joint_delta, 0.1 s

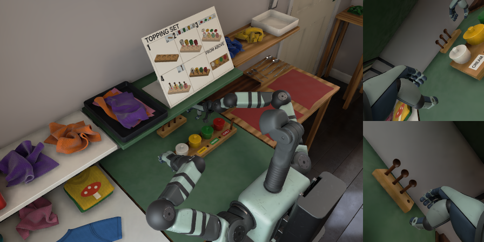R joints 127 36 61 96 44 16 -39, 642 -161 96, 34 5 -94, 93 12 34, 42, tips 12 12 104, 18 67 105, 3 67 105, -11 67 102. L joints 149 48 70 136 72 7 -7, 447 169 134, 25 -3 -97, -96 9 -26, 45, tips 13 -11 105, 18 -68 105, 3 -68 105, -10 -69 102. Torso joints 502. Base. Camera -198 677 1165, 54 -49 -69, -68 -74 -1

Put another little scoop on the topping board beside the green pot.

R454433491402467495491501t500500500i500500500r500500500 L500501500500500500500499t500501500i500500500m500499500r500500500 B500500500
